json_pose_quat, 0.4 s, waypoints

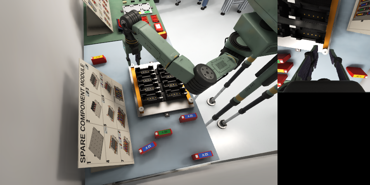R 741 -99 961, 1 1 -100, 99 17 1, 35. Base. Camera 805 451 1596, -8 -48 -87, -98 19 -2
{"arm": {"position": [0.741, -0.099, 0.961], "rotation": [0.000, 0.645, 0.764, 0.004], "gripper": 0.035}, "base": [0.000, 0.000, 0.000]}

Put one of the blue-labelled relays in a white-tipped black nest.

{"arm": {"position": [0.673, 0.014, 0.975], "rotation": [-0.001, 0.460, 0.888, 0.001], "gripper": 0.032}}
